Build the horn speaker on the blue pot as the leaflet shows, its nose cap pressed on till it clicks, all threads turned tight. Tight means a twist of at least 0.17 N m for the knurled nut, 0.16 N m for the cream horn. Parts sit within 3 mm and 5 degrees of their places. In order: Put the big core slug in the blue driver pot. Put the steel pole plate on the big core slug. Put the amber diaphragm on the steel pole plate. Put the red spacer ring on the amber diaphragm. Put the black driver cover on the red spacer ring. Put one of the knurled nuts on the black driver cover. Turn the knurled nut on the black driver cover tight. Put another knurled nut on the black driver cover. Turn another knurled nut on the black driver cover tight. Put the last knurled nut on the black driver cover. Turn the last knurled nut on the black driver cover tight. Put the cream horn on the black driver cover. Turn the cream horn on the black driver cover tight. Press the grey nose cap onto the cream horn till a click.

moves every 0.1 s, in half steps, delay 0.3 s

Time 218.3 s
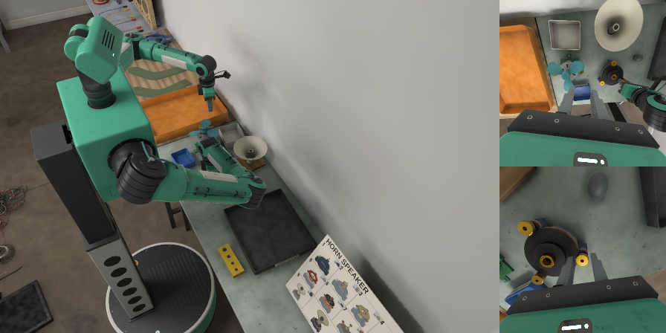C548 R463829528500600500538500408031e505747450 L459767583500600500523500403032e375713621

R498498498500384498500
R498498498500392498500
R499498496500430500500
R499498496500474500469
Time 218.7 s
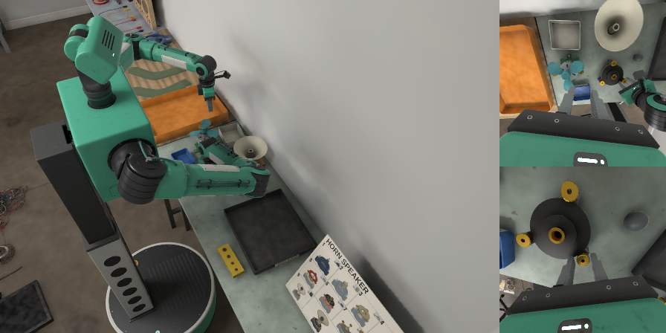C548 R463829528500600500594500466031e508738456 L459767583500600500523500403032e375713621

R498498498500496500500
hold
hold
hold
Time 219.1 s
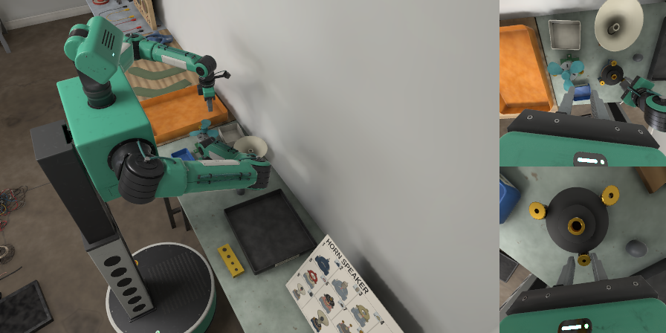C548 R463829527500600500600500497031e509735458 L459767583500600500523500403032e375713621

R500498498
hold
hold
R494498497500508502500
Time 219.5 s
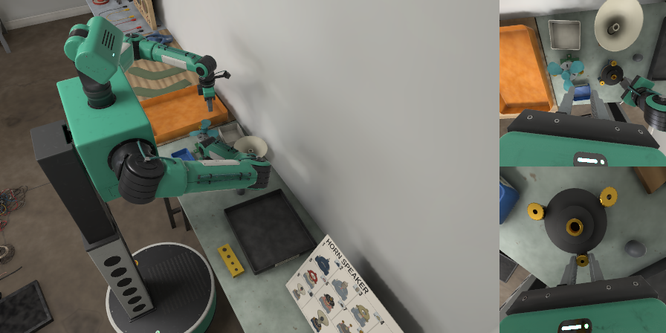C548 R464829528500600500600500496022e509735458 L459767583500600500523500403032e375713621

R494498497502546502500
R496498497502588502500
R496498497500610502500e489536478
R496498497500618502500
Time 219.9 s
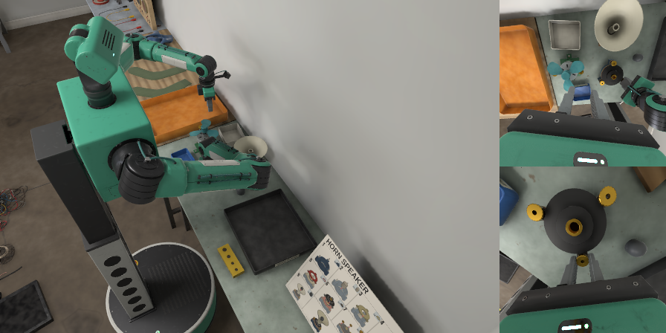C548 R464829528500600500599500484022e509736457 L459767583500600500523500403032e375713621

R496496497502618502500
R498496498502620502500
R498496498502620502500
R498496498500618502500
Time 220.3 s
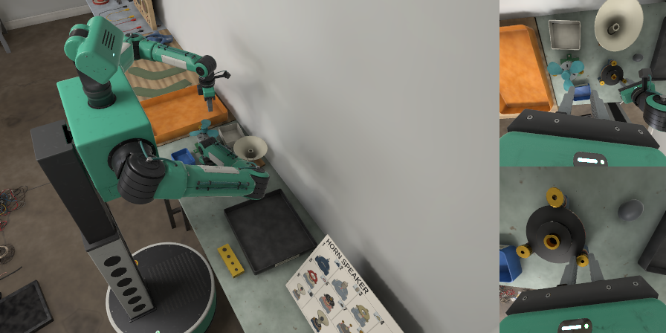C548 R464829528500600500557500418022e506745452 L459767583500600500523500403032e375713621

R498496498500616502500e475540478
R499496496502616502500
R499496496500620500500
R499496496500618500500
